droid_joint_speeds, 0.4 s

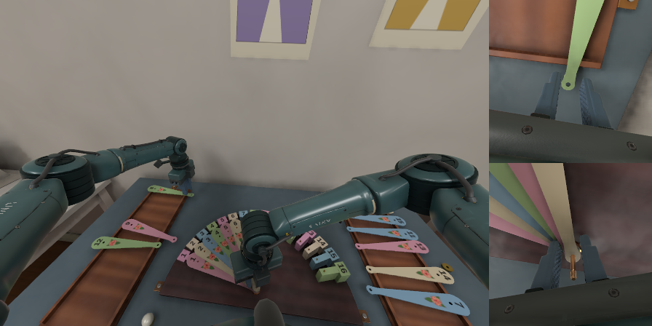R joints 90 11 -111 115 -99 71 -100, 303 5 41, 0 0 -100, 42 -91 0, 24. L joints 84 34 -101 52 95 -76 103, 599 312 50, 0 0 -100, 99 -10 0, 25. Torso joints 384. Base. Camera 117 10 531, 82 10 -56, 11 -99 0

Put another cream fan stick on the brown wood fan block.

[0.11, 0.04, 0.11, 0.08, 0.14, 0.08, 0.01, 0.78, 0.00, 0.00, 0.00, 0.01, 0.00, 0.00, 0.01, 0.77, 0.000, 0.000, 0.000, 0.000]
